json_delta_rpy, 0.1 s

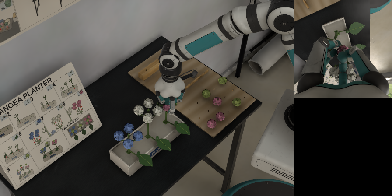R 520 112 203, -1 0 -100, -4 100 0, 33, tips 0 -24 147, -11 5 125, 16 21 147, 12 -18 98, -24 -8 147. Base. Camera 37 1121 1545, 32 -56 -76, -87 -49 0

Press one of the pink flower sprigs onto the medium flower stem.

{"arm": {"grip": 0.18}}
